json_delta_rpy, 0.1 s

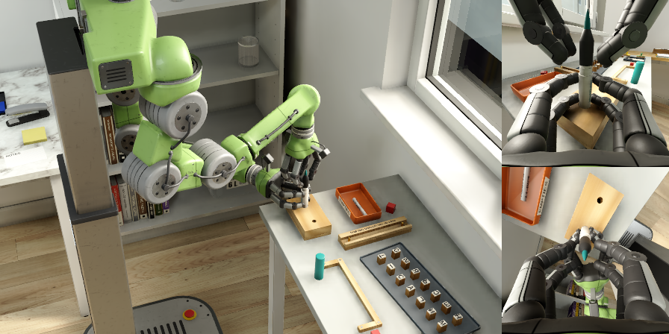R 450 -56 129, 0 0 -100, -89 -47 0, 26, tips 18 -21 146, 18 21 146, -18 21 146, -18 -21 146. L 456 -68 67, 57 -82 0, -82 -57 0, 13, tips 19 14 145, 18 -14 146, -18 -14 146, -18 14 146. Base. Camera -183 -1490 1382, 25 75 -61, 95 -33 -1

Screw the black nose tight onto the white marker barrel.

{"right": {"position": {"x": -2.3, "y": -3.1, "z": 0.4}, "rotation": {"roll": 0.0, "pitch": 0.0, "yaw": 12.6}, "grip": 0.20}, "left": {"grip": 0.00}}
